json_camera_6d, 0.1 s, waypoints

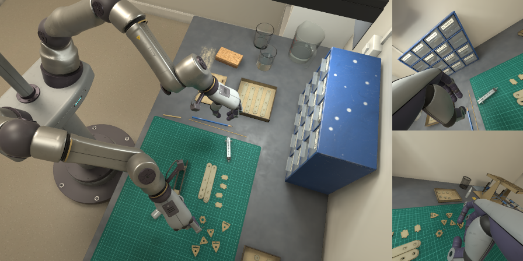R -25 265 878, 20 34 92, 46 79 -40, 10, tips 17 28 113, 25 74 114, 6 36 98, -11 30 88. L 97 -53 974, -3 42 90, -100 -9 1, 19, tips 17 -34 135, 24 -70 137, 5 -70 137, -11 -30 87. Camera 1010, 1 -43 -90
{"right": {"position": [-0.025, 0.265, 0.878], "rotation": [0.863, -0.506, -0.001, 0.463, 0.791, -0.400], "gripper": 0.010, "thumb": [0.017, 0.028, 0.113], "index": [0.025, 0.074, 0.114], "middle": [0.006, 0.036, 0.098], "ring": [-0.011, 0.030, 0.088]}, "left": {"position": [0.097, -0.053, 0.974], "rotation": [-0.086, 0.901, -0.426, -0.996, -0.091, 0.008], "gripper": 0.019, "thumb": [0.017, -0.034, 0.135], "index": [0.024, -0.070, 0.137], "middle": [0.005, -0.070, 0.137], "ring": [-0.011, -0.030, 0.087]}}

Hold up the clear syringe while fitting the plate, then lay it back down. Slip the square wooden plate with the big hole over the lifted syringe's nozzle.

{"right": {"position": [-0.006, 0.281, 0.898], "rotation": [0.898, -0.432, -0.086, 0.359, 0.831, -0.425], "gripper": 0.011, "thumb": [0.017, 0.027, 0.114], "index": [0.025, 0.075, 0.115], "middle": [0.005, 0.036, 0.098], "ring": [-0.011, 0.030, 0.088]}, "left": {"position": [0.109, -0.010, 0.997], "rotation": [-0.082, 0.900, -0.427, -0.996, -0.085, 0.012], "gripper": 0.021, "thumb": [0.017, -0.031, 0.137], "index": [0.024, -0.072, 0.137], "middle": [0.005, -0.072, 0.137], "ring": [-0.011, -0.031, 0.088]}}
